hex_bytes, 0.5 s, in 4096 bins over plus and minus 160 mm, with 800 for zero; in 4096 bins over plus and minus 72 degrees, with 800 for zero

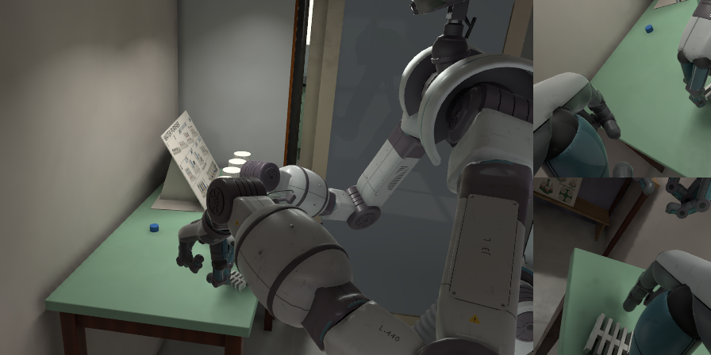R -40 624 1000, -1 100 -3, -52 -3 -85, 49, tips 21 10 153, 21 105 155, 9 54 92. L -106 529 809, 0 100 0, 74 0 -67, 18, tips 24 -31 133, 25 -86 136, 9 -54 93. Base. Camera 663, 2 34 94, 100 -6 0

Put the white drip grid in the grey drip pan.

7FD7FA8E3801801807C3D801891801806753800800800800800800800800800800D89800800800800800800800800800800800800
